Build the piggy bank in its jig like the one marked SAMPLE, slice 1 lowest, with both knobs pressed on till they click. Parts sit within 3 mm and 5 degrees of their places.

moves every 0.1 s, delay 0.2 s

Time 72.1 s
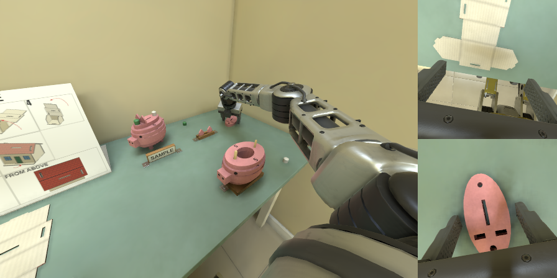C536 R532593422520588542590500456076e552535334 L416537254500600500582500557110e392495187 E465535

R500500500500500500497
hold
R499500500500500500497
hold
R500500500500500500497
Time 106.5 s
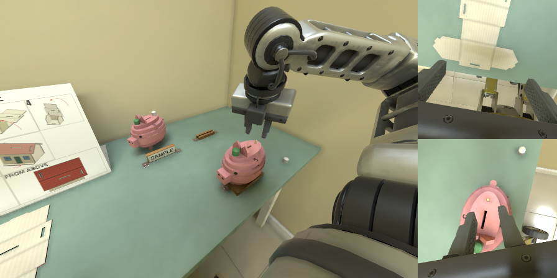C536 R534553328516593533590500457031e592514312 L416537254500600500582500557110e391495187 E465535

R542518518488465500500e523552468
R544518518488464499500e517528469
R544518517488464497500e513511475
R543519517489465495500e509501483
R536523515491471495500e506496489
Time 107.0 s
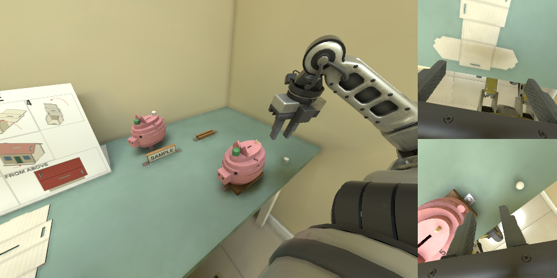C536 R556563338496599514597501523034e608546297 L416536254500600500582500557110e392495187 E465535

R526528511494479496500e506494489
R515528507497487497500e506493489
R507525503e503494493
R502517501500499499500e503497494
R500507500e501498498
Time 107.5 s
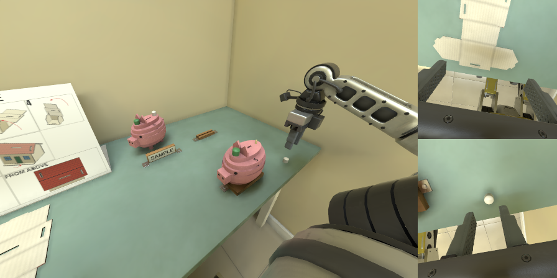C536 R571577343499600500580500560034e612545289 L416536254500600500582500557110e392495187 E465535

R499501500
hold
hold
R500505500
R501513500
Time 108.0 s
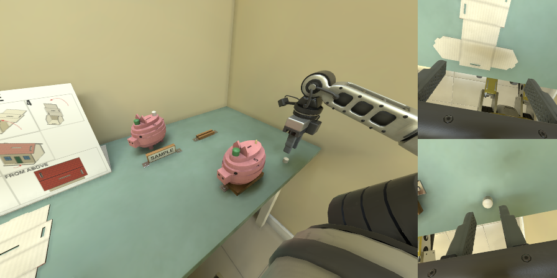C536 R571580343500600500580500560034e613544288 L416537254500600500582500557110e392495187 E465535

R501521500
R501525500
R500523499
R500518500
R500511500
